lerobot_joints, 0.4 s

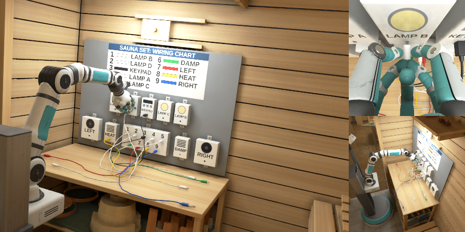R joints 1 16 79 1 43 142, 769 -11 276, 67 0 -74, -60 -59 -54, 18, tips 0 -24 147, 24 -8 147, 4 5 145, 13 -17 93, -6 -2 145. Torso joints 588. Base. Camera -893 -927 609, 92 35 -17, 37 -92 11
{"j1.pos": 1.3, "j2.pos": 16.0, "j3.pos": 79.5, "j4.pos": 1.4, "j5.pos": 42.7, "j6.pos": 141.7, "grip.pos": 12, "thumb_x.pos": 0.0, "thumb_y.pos": -24.0, "thumb_z.pos": 146.6, "index_x.pos": 23.9, "index_y.pos": -8.1, "index_z.pos": 147.0, "middle_x.pos": 4.1, "middle_y.pos": 5.0, "middle_z.pos": 144.7, "ring_x.pos": 12.6, "ring_y.pos": -16.7, "ring_z.pos": 93.5, "little_x.pos": -5.9, "little_y.pos": -2.4, "little_z.pos": 145.2, "t1.pos": 587.8, "forward.pos": 0.0, "left.pos": 0.0, "turn_left.pos": 0.0}

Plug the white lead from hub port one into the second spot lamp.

{"j1.pos": 1.4, "j2.pos": 16.4, "j3.pos": 78.5, "j4.pos": 1.7, "j5.pos": 42.9, "j6.pos": 141.5, "grip.pos": 11, "thumb_x.pos": 0.0, "thumb_y.pos": -25.0, "thumb_z.pos": 147.5, "index_x.pos": 24.1, "index_y.pos": -7.8, "index_z.pos": 147.3, "middle_x.pos": -2.3, "middle_y.pos": -3.6, "middle_z.pos": 138.4, "ring_x.pos": 12.6, "ring_y.pos": -16.6, "ring_z.pos": 93.8, "little_x.pos": 3.5, "little_y.pos": 1.4, "little_z.pos": 138.7, "t1.pos": 587.9, "forward.pos": 0.2, "left.pos": 0.0, "turn_left.pos": 0.0}
